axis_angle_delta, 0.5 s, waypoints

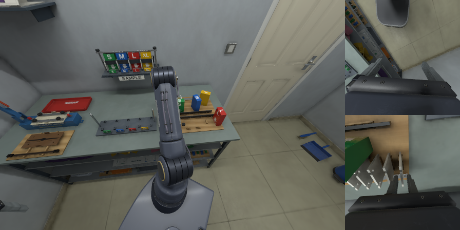R 404 -691 100, 19 -29 -94, 84 54 0, 24. L 409 175 302, 0 0 -100, 0 100 0, 110. Base. Head -63 49. Camera 7 -71 737, 29 -59 -75, -89 -45 0

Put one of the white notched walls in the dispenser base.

right position: -0.1 0.0 -1.6; rotation: -0.04 0.74 0.67 0.2; gripper: 0.0
left position: 0.0 0.0 0.0; rotation: -0.66 -0.75 0.00 0.1
base: 0.0 0.0 0.0
head: 0.1 0.0
